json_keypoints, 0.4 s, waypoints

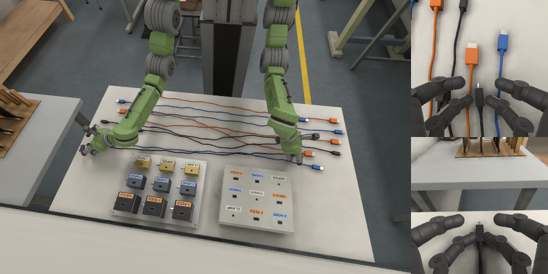R 580 -523 848, 1 -87 -50, -100 -1 0, 36, tips 18 -26 131, 18 26 131, -18 12 145, -18 -12 145. L 512 335 846, 0 48 -88, 100 -4 -2, 36, tips 18 26 130, 18 -26 131, -18 -17 146, -18 17 146. Base. Camera 864 39 1580, -46 -9 -89, -14 99 -3
{"right": {"points": [578.7, -418.5, 907.8, 607.3, -522.5, 848.3, 551.8, -522.9, 848.2], "thumb": [18.4, -26.0, 130.7], "index": [18.4, 25.5, 130.8], "middle": [-18.4, 11.5, 145.4], "ring": [-18.4, -11.6, 145.4]}, "left": {"points": [512.1, 277.3, 951.5, 540.1, 333.6, 845.6, 484.3, 335.6, 846.6], "thumb": [18.4, 26.1, 130.4], "index": [18.4, -25.7, 130.8], "middle": [-18.4, -16.8, 146.1], "ring": [-18.4, 16.6, 146.3]}, "base": [0.0, 0.0, 0.000]}

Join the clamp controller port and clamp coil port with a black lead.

{"right": {"points": [578.8, -418.3, 907.9, 607.5, -522.3, 848.4, 551.7, -522.8, 848.4], "thumb": [18.4, -25.7, 131.1], "index": [18.4, 26.1, 130.6], "middle": [-18.4, -11.7, 133.2], "ring": [-18.4, 11.7, 133.2]}, "left": {"points": [514.8, 244.2, 932.9, 540.2, 330.4, 848.5, 484.2, 329.4, 849.2], "thumb": [18.4, 25.9, 130.9], "index": [18.4, -26.3, 130.7], "middle": [-18.4, -17.2, 146.1], "ring": [-18.4, 17.0, 146.4]}, "base": [0.1, 0.0, 0.000]}
